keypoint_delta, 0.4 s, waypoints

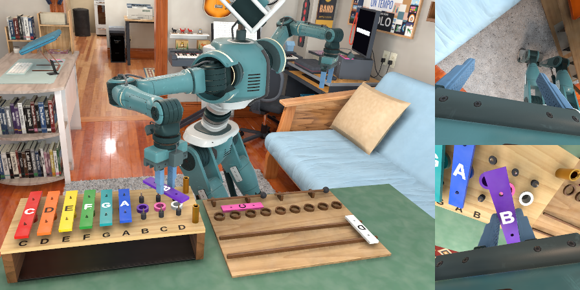R -105 513 858, -1 100 -1, 63 1 78, 29. L 517 410 1668, 0 100 0, -51 0 -86, 110. Base. Camera 704, 3 41 91, 100 -6 0

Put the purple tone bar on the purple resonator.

R458509506496500518505499483 B500500500
